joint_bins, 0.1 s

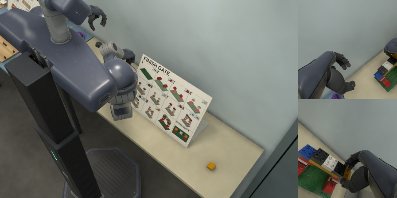R joints -55 25 -1 80 -29 -81 47, 418 137 135, 2 -4 -100, 99 12 1, 29, tips 14 23 124, 24 67 125, 6 67 125, -10 43 56, -22 42 51. L joints 76 40 -53 123 46 -101 3, 407 318 309, 0 0 -100, -100 9 0, 41, tips 15 -19 124, 24 -75 125, 6 -75 125, -10 -40 66, -21 -39 60. Torso joints 684. Base. Camera -324 -727 1328, 44 41 -80, 68 -73 -1

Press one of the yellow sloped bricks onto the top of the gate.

128 129 128 129 128 127 127 91 128 127 128 128 129 128 128 129 128 128 128 128 128 128 128 128 128 128 128 128 128 128 110 128 128 128 128 128 128 128 128 128 128 128 128 128 128 128 128 128 128 128
